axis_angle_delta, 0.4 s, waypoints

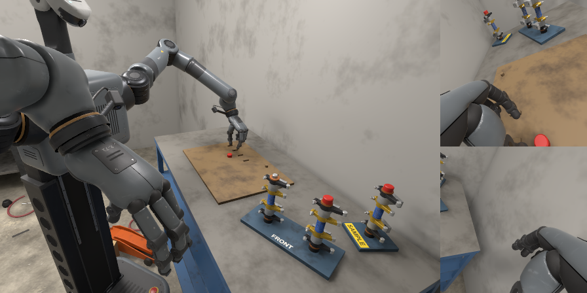R 548 -258 332, 0 0 -100, 100 0 0, 96, tips 17 -13 122, 29 106 123, 6 107 125, -18 107 121. L 360 555 79, -5 -12 -99, -96 29 2, 21, tips 17 -20 123, 26 -73 125, 6 -43 74, -13 -41 67. Base. Camera 743 -440 586, -38 81 -44, 90 44 3

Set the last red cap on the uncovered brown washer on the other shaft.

right position: 0.1 0.0 -0.1
left position: -1.1 1.0 -0.5; rotation: 0.37 0.77 -0.53 0.6; gripper: 2.2; thumb: -0.1 0.1 0.1; index: 0.0 0.0 0.0; middle: 0.0 0.0 -0.1; ring: 0.0 0.0 0.0
base: 0.0 0.0 -0.1
